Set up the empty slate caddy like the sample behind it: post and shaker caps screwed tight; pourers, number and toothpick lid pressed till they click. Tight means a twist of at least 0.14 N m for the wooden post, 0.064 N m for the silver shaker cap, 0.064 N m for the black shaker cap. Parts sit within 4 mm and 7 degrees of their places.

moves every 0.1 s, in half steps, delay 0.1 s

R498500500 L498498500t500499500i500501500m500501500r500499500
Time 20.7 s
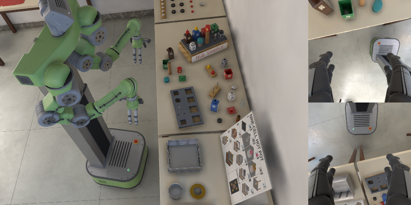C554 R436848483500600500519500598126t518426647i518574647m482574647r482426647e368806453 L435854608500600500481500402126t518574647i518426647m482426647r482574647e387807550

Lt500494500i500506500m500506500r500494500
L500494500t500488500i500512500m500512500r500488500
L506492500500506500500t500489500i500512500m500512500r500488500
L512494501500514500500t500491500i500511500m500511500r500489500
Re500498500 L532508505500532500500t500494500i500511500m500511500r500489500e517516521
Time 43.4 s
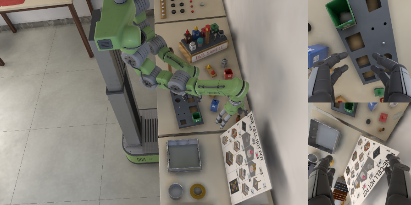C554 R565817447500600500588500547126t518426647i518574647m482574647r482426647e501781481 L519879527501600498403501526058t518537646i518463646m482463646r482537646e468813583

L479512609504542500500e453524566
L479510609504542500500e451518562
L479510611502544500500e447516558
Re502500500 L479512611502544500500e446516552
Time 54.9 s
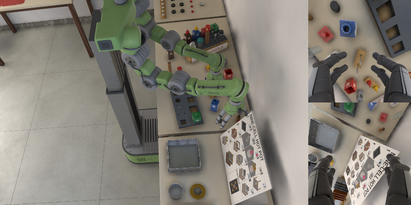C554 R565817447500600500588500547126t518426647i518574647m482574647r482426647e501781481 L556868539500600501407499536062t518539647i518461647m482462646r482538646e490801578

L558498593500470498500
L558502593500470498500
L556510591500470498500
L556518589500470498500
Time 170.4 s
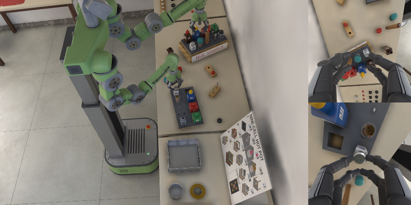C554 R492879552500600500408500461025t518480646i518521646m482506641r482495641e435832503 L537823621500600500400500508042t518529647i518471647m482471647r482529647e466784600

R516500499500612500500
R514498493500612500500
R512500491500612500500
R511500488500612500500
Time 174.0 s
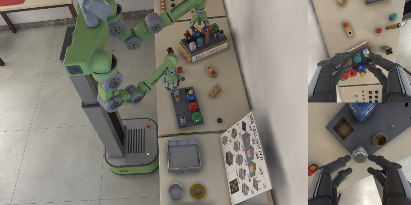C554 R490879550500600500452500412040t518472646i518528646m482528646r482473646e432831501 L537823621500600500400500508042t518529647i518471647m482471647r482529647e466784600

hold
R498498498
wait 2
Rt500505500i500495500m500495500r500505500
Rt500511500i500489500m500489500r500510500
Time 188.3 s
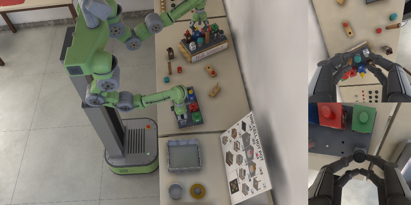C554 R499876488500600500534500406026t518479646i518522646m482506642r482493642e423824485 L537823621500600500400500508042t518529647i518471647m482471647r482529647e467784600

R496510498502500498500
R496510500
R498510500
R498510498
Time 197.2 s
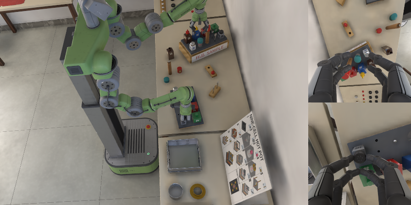C554 R508879488500600500520500598025t518480646i518522646m482506642r482495641e434839485 L537823621500600500400500508042t518529647i518471647m482471647r482529647e466784600

R489498485500612500500e496508498
R484498489500612500500e492504498
R482500491500610500500e488500497
R482500493500610500500e488498499
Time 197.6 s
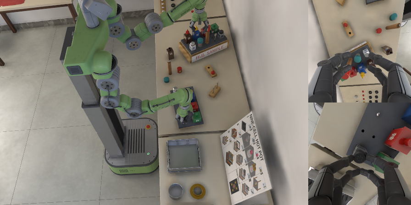C554 R506879486500600500585500552025t518480646i518522646m482506642r482495641e433841485 L537823621500600500400500508042t518529647i518471647m482471647r482529647e466784600

R482498497500612500500
R484500501500604500500
R490500502500566498500
hold
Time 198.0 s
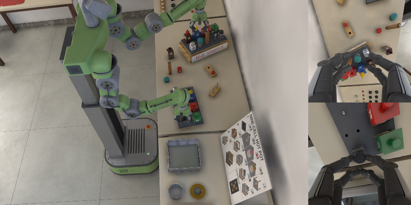C554 R502880485500600500595500469025t518480646i518521646m482506642r482495641e429843485 L537823621500600500400500508042t518529647i518471647m482471647r482529647e466784600

Re500486498
R500498498500500500500
hold
hold
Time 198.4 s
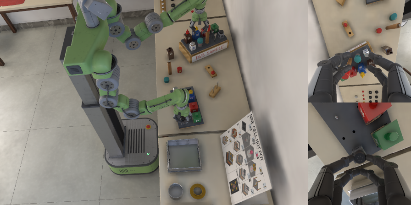C554 R502879485500600500594500465025t518480646i518522646m482506642r482495641e429842485 L537823621500600500400500508042t518529647i518471647m482471647r482529647e466784600

R498500500t500514495i500478492m500492496r500508496
R498500500500498500500t500505499i500492498m500497499r500503499
Rt500499500i500501500m500501500r500499500
R500500498500490500500t500499500i500501500m500501500r500499500
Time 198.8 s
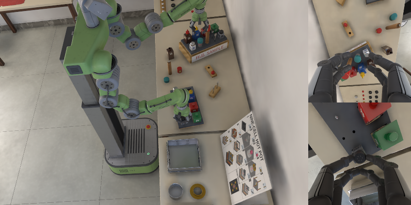C554 R502879485500600500594500466027t518479647i518522647m482507642r482494642e429842485 L537823621500600500400500508042t518529647i518471647m482471647r482529647e466784600

R506500498500454500500t500499500i500502500m500502500r500498500
R512500499500412500500t500498500i500502500m500502500r500498500
R514498501500390498500t500495499i500505499m500508501r500492501
R514498503500386498500t500493500i500505500m500515503r500485503
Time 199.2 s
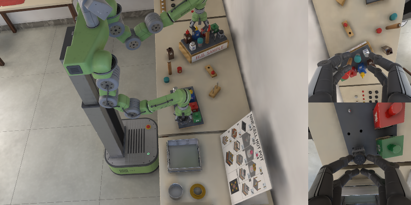C554 R505880485500600500598500519034t518476647i518525647m482510642r482491642e431840485 L537823621500600500400500508042t518529647i518471647m482471647r482529647e466784600

R514498507500384500500i500503500m500515504r500484504
R512498509500386500500t500498500m500512503r500487503
R509498512500384500500t500501500m500507502r500492502
R505498514500384500500
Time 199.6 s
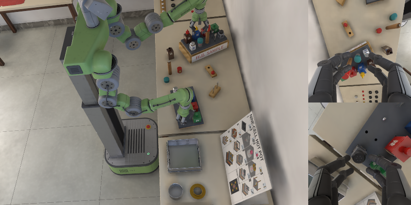C554 R508879487500600500559500581041t518471646i518528647m482525646r482475646e433837485 L537823621500600500400500508042t518529647i518471647m482471647r482529647e466784600

R501500516500384500500
R499498518500384498500m500501500
R495498518500384498500m500501500
R491498516500386500500
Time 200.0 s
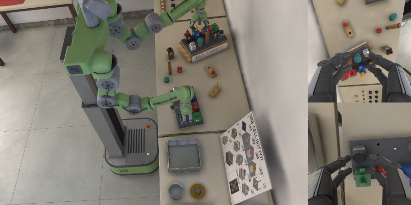C554 R508879491500600500467500594040t518472647i518528647m482527647r482473646e433834486 L537823621500600500400500508042t518529647i518471647m482471647r482529647e466784600

R487500511500386500500
R485500511500384500500
R484500507500384500500
R482498505500384500500
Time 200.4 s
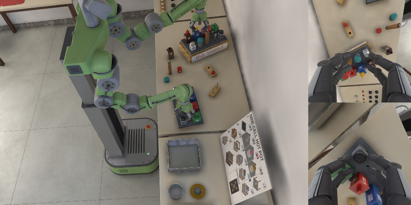C554 R506880493500600500411500547040t518472647i518528647m482528647r482473646e431832486 L537823621500600500400500508042t518529647i518471647m482471647r482529647e466784600

R480498501500386500500
R480500497500392500500
R488500497500432500500
R496498498500476500500
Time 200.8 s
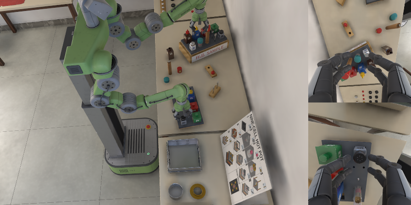C554 R502880494500600500406500467040t518472647i518528647m482528647r482473646e426828486 L537823621500600500400500508042t518529647i518471647m482471647r482529647e466784600

hold
R498500498
hold
hold
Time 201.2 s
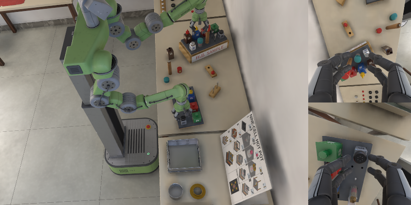C554 R502880493500600500406500465040t518472647i518528647m482528647r482473646e426828486 L537823621500600500400500508042t518529647i518471647m482471647r482529647e466784600

Rt500505500i500494500m500494500r500505500
Rt500511500i500489500m500489500r500510500
Rt500502500i500497500m500497500r500502500
Rt500507498i500488497m500489497r500511497
Rt500513494i500478491m500481492r500519492
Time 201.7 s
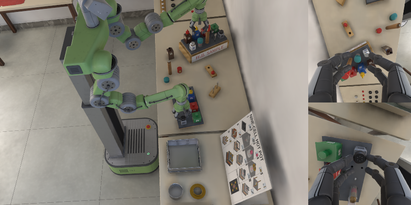C554 R502879493500600500406500466029t518478647i518523647m482521647r482479646e426828486 L537823621500600500400500508042t518529647i518471647m482471647r482529647e466784600

Rt500520492i500472488m500474488r500526489
R502498500500526500500i500474489m500482491r500518492
R510498500500570500500t500521492i500472488m500488495r500512495
R514498501500602500500
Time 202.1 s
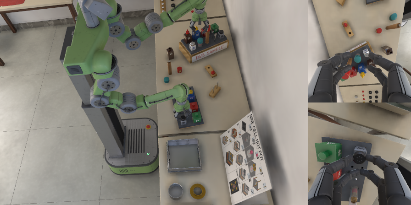C554 R503880494500600500404500472026t518479646i518521646m482506640r482494640e426829486 L537823621500600500400500508042t518529647i518471647m482471647r482529647e466784600

R516498499500614500500
R516498493500616498500r500511495
R514498491500616498500
R509498486500616500500
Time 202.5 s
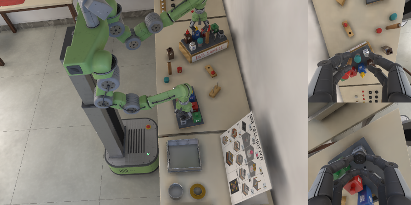C554 R506880493500600500413500550025t518480646i518521646m482505641r482494641e431832486 L537823621500600500400500508042t518529647i518471647m482471647r482529647e466784600

R507500484500614500500
R505500482500614500500
R501498482500616500500
R497498482500616500500
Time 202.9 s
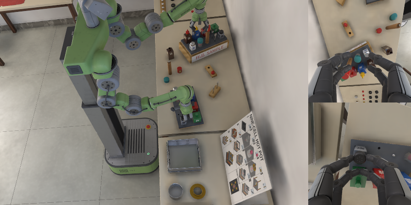C554 R508880490500600500480500598025t518480646i518521646m482505641r482494641e433835486 L537823621500600500400500508042t518529647i518471647m482471647r482529647e466784600

R495498484500614500500
R491500484500614500500
R487500485500614500500
R484500489500616500500
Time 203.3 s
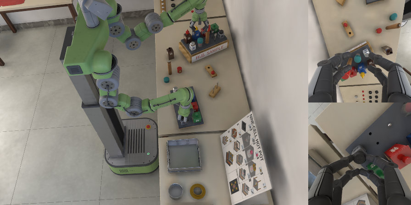C554 R507880486500600500561500579025t518480646i518521646m482505641r482494641e433839485 L537823621500600500400500508042t518529647i518471647m482471647r482529647e466784600

R484498493500616500500
R484498495500602500500
R488500497500576498500
R490500498500554498500
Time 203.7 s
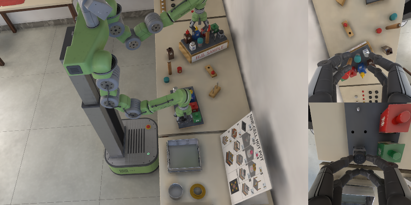C554 R504880485500600500599500510025t518480646i518521646m482505641r482494641e431842485 L537823621500600500400500508042t518529647i518471647m482471647r482529647e466784600

R494498500500538500500
R496498500500524500500
hold
hold
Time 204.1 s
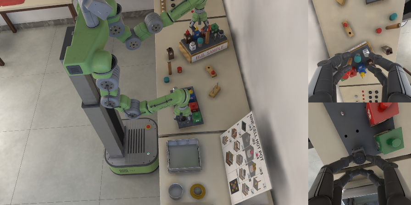C554 R503880485500600500598500479025t518480646i518521646m482505641r482494641e430843485 L537823621500600500400500508042t518529647i518471647m482471647r482529647e466784600

hold
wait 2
Rt500510496i500485495m500494497r500506497 L496496498t500505500i500495500m500494500r500505500
R498500498500500500500t500501500i500499500m500499500r500501500 L496494498500502500500t500506500r500506500
R498500498500498500500t500499500i500501500m500501500r500499500 L492494494500508500500
